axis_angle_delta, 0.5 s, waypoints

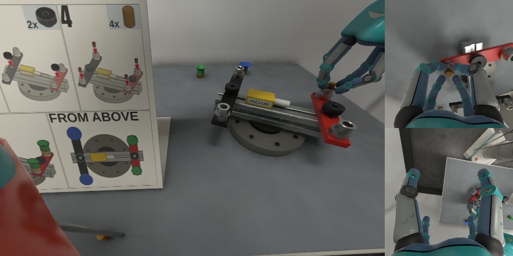R 492 -310 360, 0 0 -100, 0 100 0, 126, tips 0 -73 123, 72 0 123, 0 72 123, -72 0 123. L 526 -46 115, 1 3 -100, -75 -66 -3, 24, tips 0 19 123, 19 0 123, 0 -19 123, -19 0 123. Base. Head 34 46. Camera 143 45 256, 58 39 -72, 56 -83 0

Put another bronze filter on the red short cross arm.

right position: 0.0 0.0 0.0; rotation: -0.07 -1.00 -0.03 0.1; ring: 0.0 0.0 0.0
left position: -1.4 6.9 2.0; rotation: -0.55 0.83 -0.12 0.4; gripper: 2.7; thumb: 0.0 0.2 0.0; index: 0.2 0.0 0.0; middle: 0.0 -0.1 0.0; ring: -0.2 0.0 0.0
head: -0.1 0.0
